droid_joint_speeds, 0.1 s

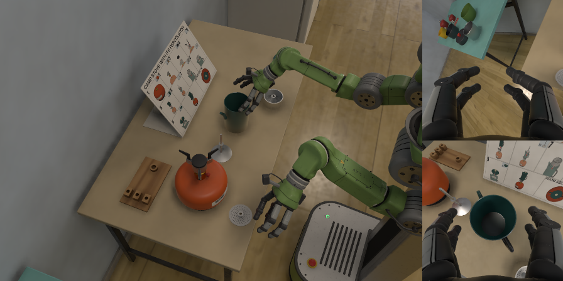R joints 7 -7 51 52 48 -77 69, 645 -164 178, 55 34 -76, 52 -85 0, 126, tips 18 -71 147, 18 72 147, -18 71 147, -18 -71 147. L joints -2 -68 80 101 -8 -113 138, 356 366 330, 26 70 -67, 43 -70 -57, 45, tips 19 31 146, 18 -30 146, -18 -30 147, -18 30 147. Torso joints 749. Base. Camera 281 800 1382, 26 -50 -83, -90 -43 -3

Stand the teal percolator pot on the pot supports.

[-0.05, 0.23, -0.32, -0.23, -0.07, 0.37, -0.24, 0.05, 0.000, 0.000, 0.000, 0.000, 0.000, 0.000, 0.000, 0.000, 0.000, 0.000, 0.000, 0.000, 0.00, -0.01, 0.00, 0.01, 0.00, 0.00, 0.00, 0.64, 0.000, 0.000, 0.000, 0.000, 0.000, 0.000, 0.000, 0.000, 0.000, 0.000, 0.000, 0.000, 0.000, 0.000, 0.000, 0.00]
